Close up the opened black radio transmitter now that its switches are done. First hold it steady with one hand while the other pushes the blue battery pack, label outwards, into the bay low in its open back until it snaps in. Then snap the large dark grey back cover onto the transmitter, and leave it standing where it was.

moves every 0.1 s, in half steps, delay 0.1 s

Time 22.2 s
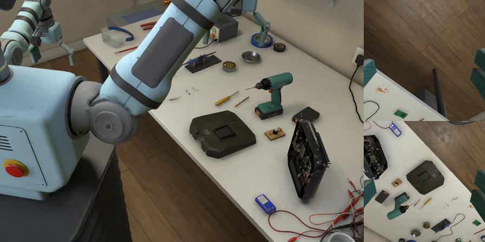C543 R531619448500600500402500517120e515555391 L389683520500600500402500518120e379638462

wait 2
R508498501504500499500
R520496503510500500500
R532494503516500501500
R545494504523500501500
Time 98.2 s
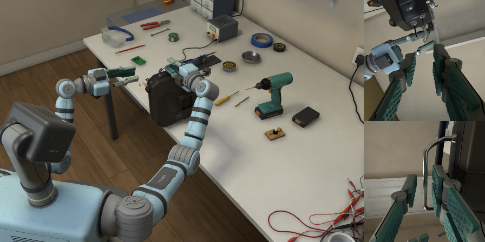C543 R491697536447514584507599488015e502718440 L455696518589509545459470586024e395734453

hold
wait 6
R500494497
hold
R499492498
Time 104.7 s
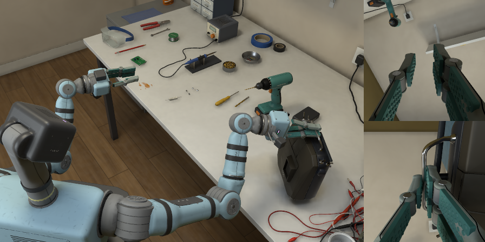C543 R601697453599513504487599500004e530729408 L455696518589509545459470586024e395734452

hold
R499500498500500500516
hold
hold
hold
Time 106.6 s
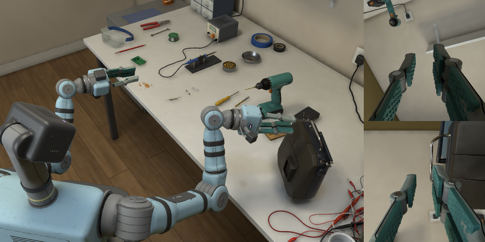C543 R578689452599514505486599499022e522733418 L455696518589509545459470586024e395734452

R474484499
hold
hold
hold
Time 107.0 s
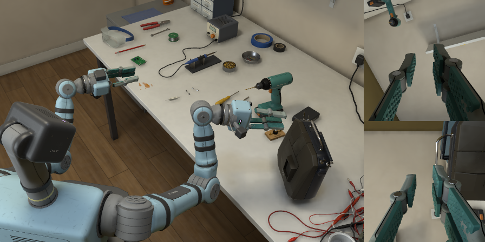C543 R571685451599514504486599499022e517732423 L455696518589509545459470586024e395734452

hold
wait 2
R498502501
hold
hold
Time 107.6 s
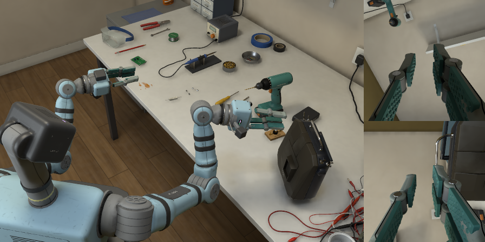C543 R571686452599514504486599500022e517732423 L455696518589509545459470586024e395734453

hold
hold
hold
hold
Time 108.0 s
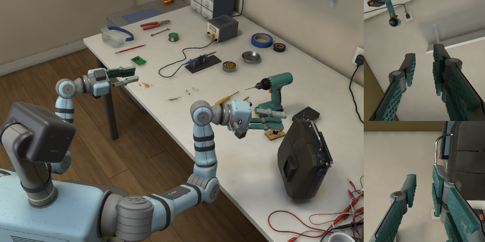C543 R571686452599514504487599500022e517732423 L455696518589509545459470586024e395734453

hold
hold
hold
hold
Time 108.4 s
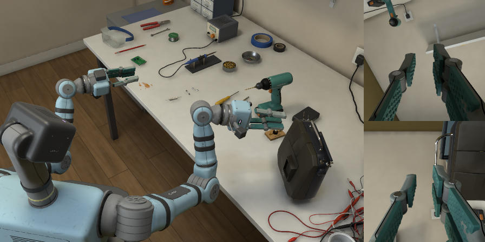C543 R571686452599513504487599500022e517732423 L455696518589509545459470586024e395734453

done
